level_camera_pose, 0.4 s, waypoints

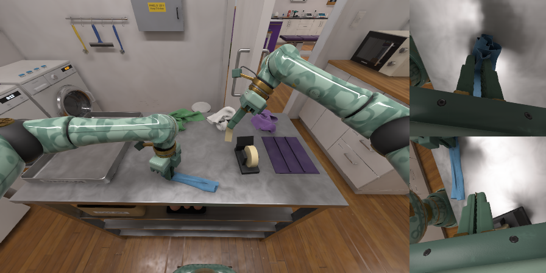R 90 295 351, -53 83 -18, 17 32 93, 2. L -130 460 258, -5 99 -13, 36 14 92, 11. Base. Head 0 45. Camera 477, 0 71 71, 100 0 0
R522574338447583482517532593002 L467615314495599487536514592011 B500500500 E500500

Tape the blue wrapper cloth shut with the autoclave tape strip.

R513579332444579474519543588003
